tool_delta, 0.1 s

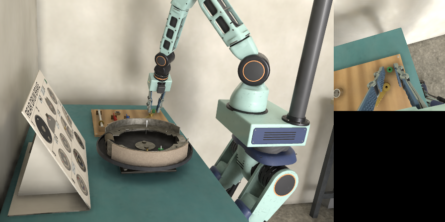R -15 489 1500, -10 92 38, 97 0 25, 30. Base. Camera 514, 3 32 95, 100 -9 0

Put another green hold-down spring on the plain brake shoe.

R500500500500500500470 B500500500
